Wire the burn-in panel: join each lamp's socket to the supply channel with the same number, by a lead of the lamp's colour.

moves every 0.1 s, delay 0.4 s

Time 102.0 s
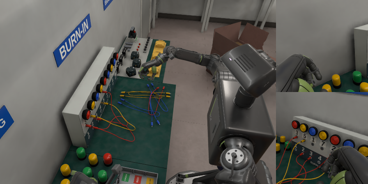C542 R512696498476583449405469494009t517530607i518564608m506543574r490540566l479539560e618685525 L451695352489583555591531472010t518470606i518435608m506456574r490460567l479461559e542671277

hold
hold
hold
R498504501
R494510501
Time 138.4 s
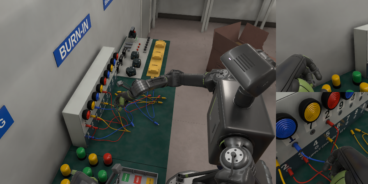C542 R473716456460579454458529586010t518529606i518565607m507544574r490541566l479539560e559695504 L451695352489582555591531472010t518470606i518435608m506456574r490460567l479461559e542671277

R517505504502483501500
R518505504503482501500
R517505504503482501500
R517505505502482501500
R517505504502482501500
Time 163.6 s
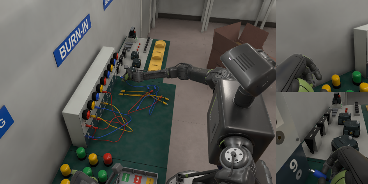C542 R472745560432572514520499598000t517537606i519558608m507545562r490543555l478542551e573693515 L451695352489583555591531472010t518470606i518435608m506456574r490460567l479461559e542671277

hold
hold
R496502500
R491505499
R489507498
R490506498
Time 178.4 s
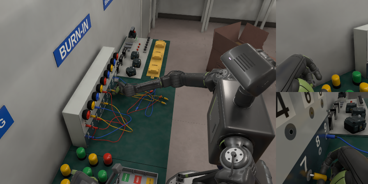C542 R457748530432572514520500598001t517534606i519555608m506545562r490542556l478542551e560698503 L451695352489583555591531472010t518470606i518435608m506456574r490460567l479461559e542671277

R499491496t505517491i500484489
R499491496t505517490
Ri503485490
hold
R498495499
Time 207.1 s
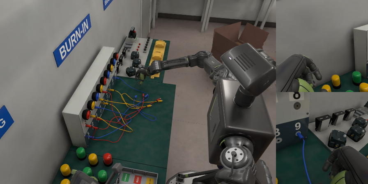C542 R497739544460591487476503597014t517526607i517567608m507544574r490541566l478539560e600681527 L451695352489583555591531472010t518470606i518435608m506456574r490460567l479461559e542671277

R491504500501515500500
R491504500501513501500
R491506501501510501500
R491508501501507500500
R493509501501504500500
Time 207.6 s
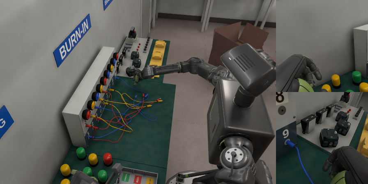C542 R492741545457590500504501600014t517526607i517567608m507544574r490541566l478539560e588690522 L451695352489583555591531472010t518470606i518435608m506456574r490460567l479461559e542671277

R494509501
R497505501
hold
hold
R501504499
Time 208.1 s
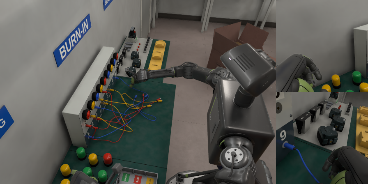C542 R487746545457590507515500599014t517526607i517567608m507544574r490541566l478539560e581695518 L451695352489583555591531472010t518470606i518435608m506456574r490460567l479461559e542671277

R501509499
R500514499
R500516500500499500500
R500514499
R500509499
R501504500
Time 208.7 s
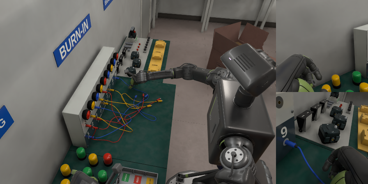C542 R486750545457590507515500599014t517526607i517567608m507544574r490541566l478539560e580696517 L451695352489583555591531472010t518470606i518435608m506456574r490460567l479461559e542671277

hold
R501499500
hold
Rt501505500i501495500
hold
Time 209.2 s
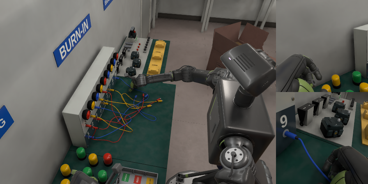C542 R486755545457590506514500599014t517526607i517567608m507544574r490541566l478539560e579698515 L451695352489583555591531472010t518470606i518435608m506456574r490460567l479461559e542671277

Ri501495500
Ri500495500
Rt500501500i500495500
Rt500502500i501495500
Rt500503500i501495500
Rt500504500i501495500
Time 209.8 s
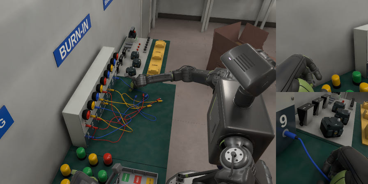C542 R486755545457590506514500599006t518532607i518560608m507544574r490541566l478539560e579698515 L451695352489583555591531472010t518470606i518435608m506456574r490460567l479461559e542671277

Rt500504499i500495499
Rt500503499i500496499
Rt500503500i501495499
Rt500503500
Rt500504500i501496499
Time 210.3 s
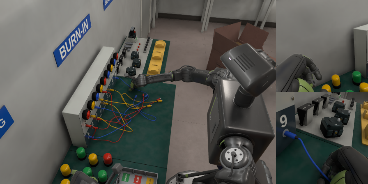C542 R486755545457590506514500599000t518536607i519553608m507544574r490541566l478539560e579698515 L451695352489583555591531472010t518470606i518435608m506456574r490460567l479461559e542671277

Rt500505500
Rt500505499
Rt500506499
hold
Rt501506499
Rt501507498i500497498
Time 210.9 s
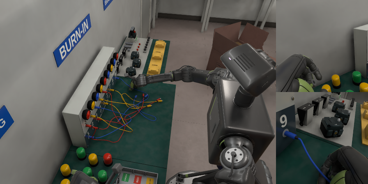C542 R486755545457590506514500599000t517540608i520550608m507544574r490541566l478539560e579698515 L451695352489583555591531472010t518470606i518435608m506456574r490460567l479461559e542671277

Rt501504497
Rt501507495i500493495m500499498r500500498l500500498
Rt502509493i502490493m500500497r500500497l501500497
Rt502510494m500500497
Rm500500497r500500497l501501497
Ri502491494m500500497r500500497
Rm500500497l501500498
Rm500500497r500500497l500500498
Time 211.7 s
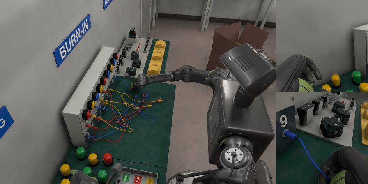C542 R486755545457590506514500599000t517541607i519551608m507544571r490540563l479539557e579698515 L451695352489583555591531472010t518470606i518435608m506456574r490460567l479461559e542671277

Rm500500497l500500498
Rm500500497r499500497l500500498
Rm500500497r499501497l500501498
Rm500500497
Rm500501498l500501499
Rm500501498r500501499l500501499
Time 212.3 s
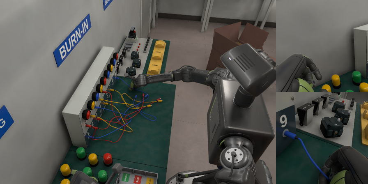C542 R486755545457590506514500599000t517542607i519551608m507544566r490540559l479540553e579698515 L451695352489583555591531472010t518470606i518435608m506456574r490460567l479461559e542671277

hold
Rr500502499
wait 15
R506497498
R511495495
R518494493
R523492490
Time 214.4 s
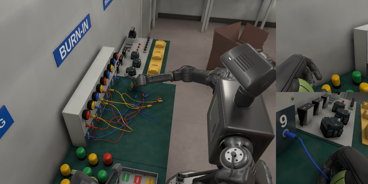C542 R486755545457590506514500599000t517542607i519551608m507545562r490543556l478542551e579698515 L451695352489583555591531472010t518470606i518435608m506456574r490460567l479461559e542671277

R526492489e521490511
R526493488
R526495487
R526497486499500500500
R526497487
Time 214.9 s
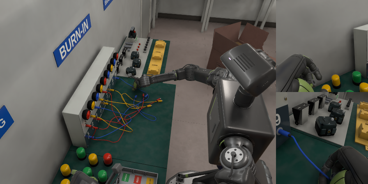C542 R496751541457590507514500599000t517542607i519551608m507545562r490543556l478541551e588696520 L451695352489583555591531472010t518470606i518435608m506456574r490460567l479461559e542671277

R526498487
R527499488
R527500489
R525500493500500500500
R523500498
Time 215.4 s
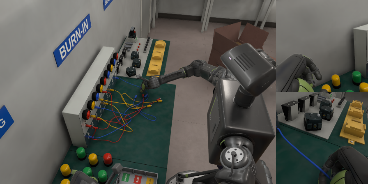C542 R509750534456590506515500599000t517542607i519551608m507545562r490543556l478541551e599691524 L451695352489583555591531472010t518470606i518435608m506456574r490460567l479461559e542671277

R521500503
R519500506
R515501507
R511500506
R507500503
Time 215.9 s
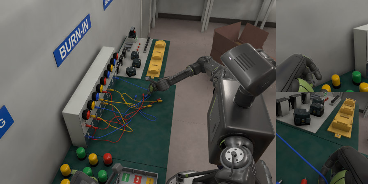C542 R520750531456590506515500599000t517542607i519551608m507545562r490543556l478541551e608684527 L451695352489583555591531472010t518470606i518435608m506456574r490460567l479461559e542671277

hold
hold
hold
hold
hold
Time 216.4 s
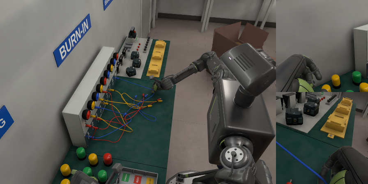C542 R525750534456590506515500599000t518542607i519551608m507545562r490543556l478541551e611680528 L451695352489583555591531472010t518470606i518435608m506456574r490460567l479461559e542671277

hold
hold
hold
hold
hold
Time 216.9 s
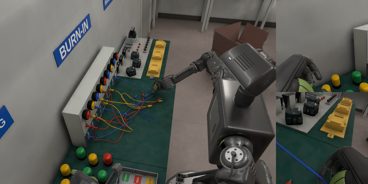C542 R526750534456590506515500599000t518542607i519551608m507545562r490543556l478541551e611680528 L451695352489583555591531472010t518470606i518435608m506456574r490460567l479461559e542671277

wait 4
R501501503
R501503508
R502505511
R502506514
R501505512
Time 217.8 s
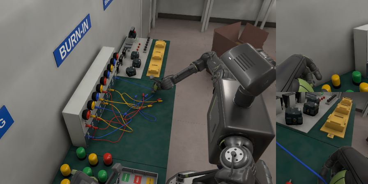C542 R526751535457590506515500599000t518542607i519551608m507545562r490543556l478541551e611680528 L451695352489583555591531472010t518470606i518435608m506456574r490460567l479461559e542671277

R501504509
hold
hold
hold
hold
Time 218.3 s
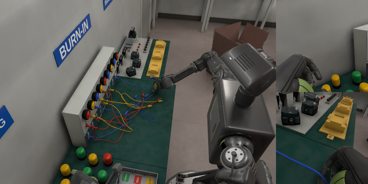C542 R526754540457590506515500599000t517542607i519551608m507545562r490543556l478541551e611680528 L451695352489583555591531472010t518470606i518435608m506456574r490460567l479461559e542671277

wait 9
Rt501506495i501494495m500500501r500500501l500500501
Rt500496500i499505499m500499505r500500503
Rt499485500i498517500m500499506r500499506l501498505
Rt499482500i497519500m499499509r500498505l501498507
Rt500482500
Ri499506500m500500505r500500502l500499504
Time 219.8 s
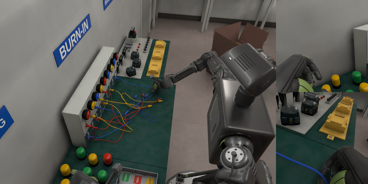C542 R526754541456590506515500599000t517541607i519551608m507545563r490543557l478542551e611680528 L451695352489583555591531472010t518470606i518435608m506456574r490460567l479461559e542671277

Rt501497500r500500502l500500502
Rt500501499r500500502
Rm500500501r500500502
Rt499501500r500500502
Rr500499501
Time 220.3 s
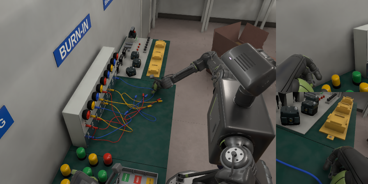C542 R526754541456590506515500599022t517520607i517571608m506544574r490541563l478539559e611680528 L451695352489583555591531472010t518470606i518435608m506456574r490460567l479461559e542671277

Rr500499501
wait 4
R501496501
R500491501
R499486501
R498483500500499500500
R498483499500497500500
R498484497500495500500
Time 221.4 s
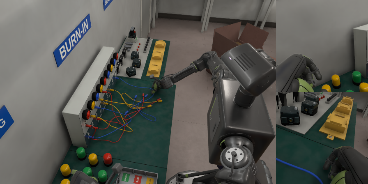C542 R526753541456590506515500599020t517522607i517571608m506544574r490540566l478539560e611679528 L451695352489583555591531472010t518470606i518435608m506456574r490460567l479461559e542671277

R497484497500492500500
R495481495500489500500
R494480495500488500500
R495481494500489501500
R496484495500491501500
